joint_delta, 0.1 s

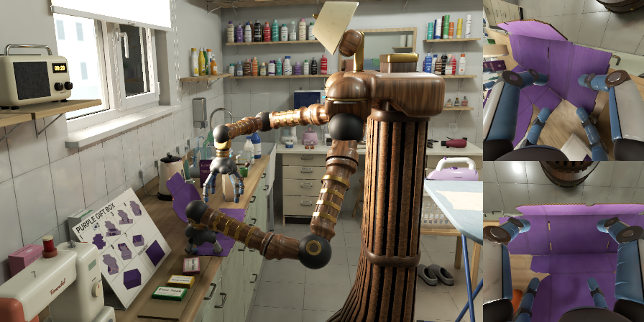R joints 36 80 -92 112 80 -90 29, 604 -62 1023, 0 4 -100, 69 73 3, 171, tips 0 -95 179, 96 0 179, 0 95 179, -95 0 179. L joints 76 38 -80 104 81 -85 -16, 619 228 926, 12 -71 -70, -78 37 -51, 88, tips 0 53 178, 55 0 179, 0 -55 179, -54 0 179. Torso joints 405. Base. Camera 176 1763 1631, 18 -96 -23, -98 -18 -3

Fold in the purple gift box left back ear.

R478494487488482499512486t500504500i489500500m500489500r510500500 L498500505504503496507520t500519503i500500500m499500500r476504502 T499 B500500500
